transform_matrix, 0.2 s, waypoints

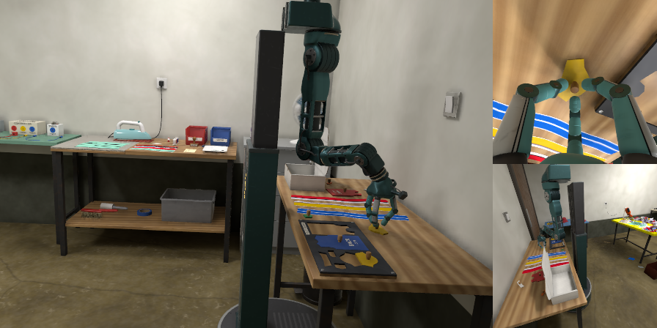R 280 -214 34, 0 0 -100, -100 8 0, 25, tips 0 -21 152, 18 10 152, -18 10 152. Base. Camera -240 -1463 475, 4 98 -20, 100 -3 5
matrix: -0.084 -0.996 0.002 0.280 -0.996 0.084 0.004 -0.214 -0.004 -0.002 -1.000 0.034; gripper: 0.025; thumb: 0.000 -0.021 0.152; index: 0.018 0.010 0.152; middle: -0.018 0.010 0.152
base: 0.000 0.000 0.000

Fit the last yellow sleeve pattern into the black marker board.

matrix: -0.084 -0.996 0.003 0.280 -0.996 0.084 0.003 -0.214 -0.003 -0.003 -1.000 0.025; gripper: 0.017; thumb: 0.000 -0.016 0.152; index: 0.014 0.008 0.152; middle: -0.015 0.008 0.152
